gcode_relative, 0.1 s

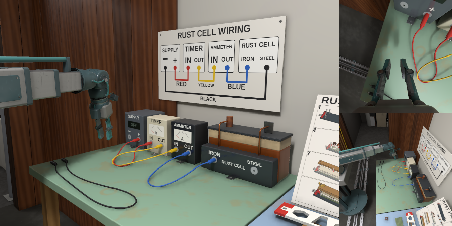R 688 217 882, 22 16 -96, 40 -91 -6, 24. Camera 103 -687 1141, 71 68 -16, 69 -72 0

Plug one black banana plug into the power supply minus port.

G91 G1 X-18.7 Y4.4 Z-1.0 A0.2 B0.5 C3.7 S24.3
